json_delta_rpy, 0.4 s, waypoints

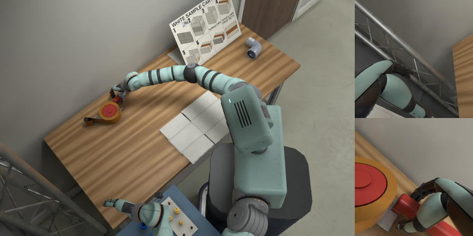R 681 -403 30, 13 22 -97, 85 -52 0, 50, tips 13 9 105, 18 70 105, 4 72 105. L 517 202 246, 41 -7 -91, -89 16 -42, 81, tips 13 10 103, 18 -89 104, 3 -89 105. Base. Camera 234 466 1419, 8 -49 -87, -99 -10 -4

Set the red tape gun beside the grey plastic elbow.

{"right": {"position": {"x": 0.1, "y": 0.0, "z": 0.5}, "rotation": {"roll": 0.0, "pitch": -0.1, "yaw": -0.1}, "grip": 0.64, "thumb": {"thumb_x": 0.1, "thumb_y": -1.6, "thumb_z": 0.0}, "index": {"index_x": 0.0, "index_y": 0.5, "index_z": 0.2}, "middle": {"middle_x": 0.0, "middle_y": 0.4, "middle_z": 0.0}}, "left": {"position": {"x": 0.4, "y": -0.1, "z": -0.2}, "rotation": {"roll": -0.3, "pitch": -0.2, "yaw": 0.0}}, "base": {"forward": 0.6, "left": 0.1, "turn_left": 0.0}}
